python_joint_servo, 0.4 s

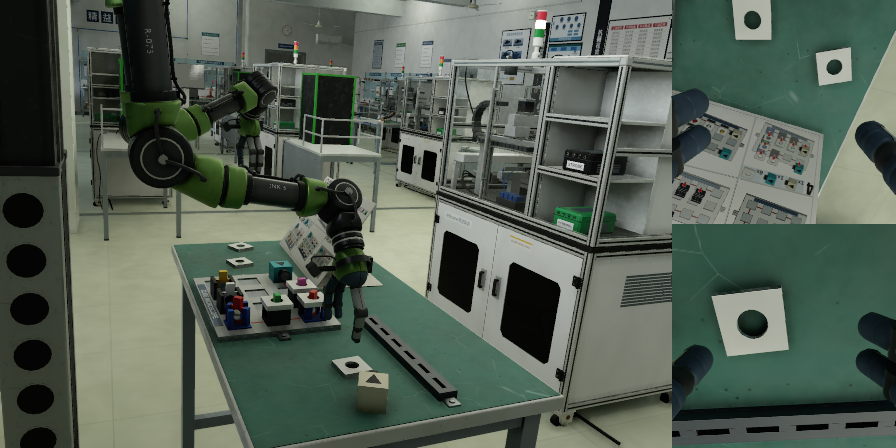R joints 0 -3 84 -39 -82 -88, 439 -288 81, 0 2 -100, -5 100 2, 84, tips 0 -51 146, 12 50 147, -12 50 147. L joints 20 -1 116 -40 -103 -113, 406 411 278, 0 0 -100, -17 98 0, 85, tips 0 51 146, 12 -51 146, -12 -51 147. Torso joints 836. Base. Camera 16 -1213 530, 38 89 -24, 93 -37 7
right.servo_j([0.008, -0.044, 1.473, -0.680, -1.423, -1.530])
right.gripper.move(0.084)
right.move_thumb(0.000, -0.051, 0.146)
right.move_index(0.012, 0.050, 0.147)
right.move_middle(-0.012, 0.050, 0.147)
left.servo_j([0.345, -0.020, 2.023, -0.705, -1.793, -1.977])
left.gripper.move(0.085)
left.move_thumb(0.000, 0.051, 0.146)
left.move_index(0.012, -0.051, 0.146)
left.move_middle(-0.012, -0.051, 0.147)
torso.move(0.836)
base.move(0.000, 0.000, 0.000)

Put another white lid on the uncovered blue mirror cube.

right.servo_j([0.076, 0.023, 1.267, -0.713, -1.266, -1.501])
right.gripper.move(0.085)
left.servo_j([0.346, -0.021, 2.024, -0.705, -1.792, -1.977])
left.move_index(0.012, -0.050, 0.147)
left.move_middle(-0.012, -0.050, 0.147)
